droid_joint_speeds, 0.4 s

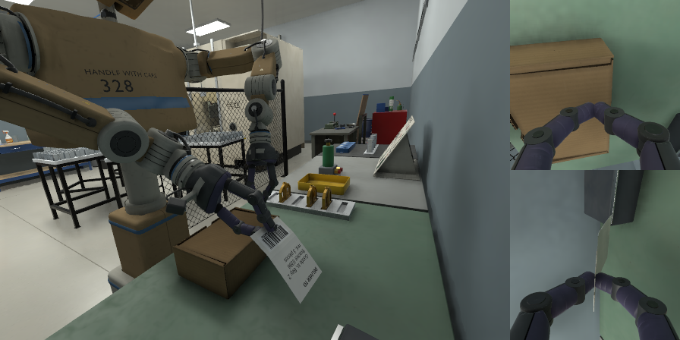R joints 75 23 -116 97 -4 -62 -59, 541 -116 189, 84 14 -53, -54 5 -84, 0, tips 0 -6 146, 0 6 146. L joints 93 17 -125 97 -36 -5 -15, 408 91 141, 14 -31 -94, 99 -1 15, 0, tips 0 5 146, 0 -6 146. Torso joints 678. Base. Camera 716 -403 377, -53 81 -26, 85 53 -8

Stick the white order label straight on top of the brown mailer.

[-0.46, -0.07, 0.64, 0.49, -0.72, -0.54, 0.11, 1.00, 0.000, 0.000, 0.000, 0.000, 0.000, 0.000, 0.00, 0.00, 0.00, 0.00, 0.00, 0.00, 0.00, 1.00, 0.000, 0.000, 0.000, 0.000, 0.000, 0.000, 0.000, 0.000, 0.000, 0.000]
